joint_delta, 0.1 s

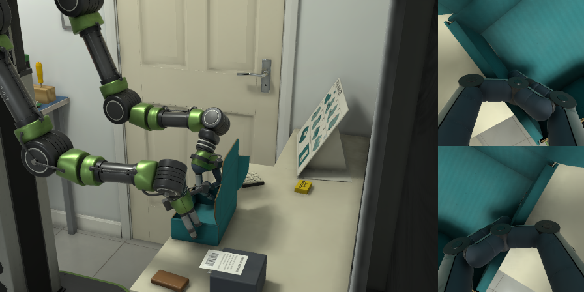R joints -1 18 76 44 -101 52, 603 -107 818, 30 22 -93, 60 -80 0, 0, tips 0 -7 144, 12 -20 88, -12 11 145. L joints -5 16 80 39 -101 57, 585 92 817, 28 -12 -95, -61 -79 -8, 0, tips 0 4 143, 12 18 88, -12 -14 147. Torso joints 644. Base. Camera 1027 -1195 1563, -29 88 -39, 95 32 1

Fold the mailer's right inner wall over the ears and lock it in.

R499505491501522516500t500523485i500500507m500481491 L505535449499490464500t500478485i500498510m500519492 B500500500
